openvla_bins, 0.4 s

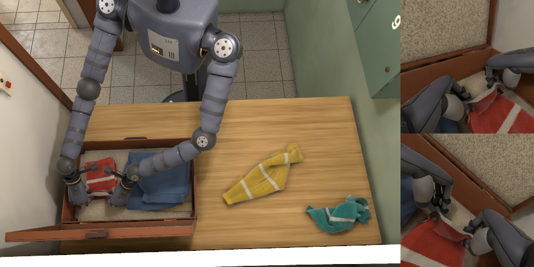R -479 276 1355, 5 29 96, 14 95 -30, 3, tips 12 33 124, 21 50 126, 5 53 127, -13 47 121, -28 87 110. L -393 275 1354, -54 15 83, 19 -94 29, 3, tips 15 -34 125, 22 -50 126, 4 -53 128, -12 -43 120, -28 -49 109. Base. Camera 1402, -2 -35 -94

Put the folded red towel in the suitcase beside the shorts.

129 133 131 129 128 128 0 128 128 128 128 128 128 128 128 128 128 128 128 128 128 128 128 133 131 130 128 128 0 128 128 128 128 128 128 128 128 128 128 128 128 128 128 128 128 128 128
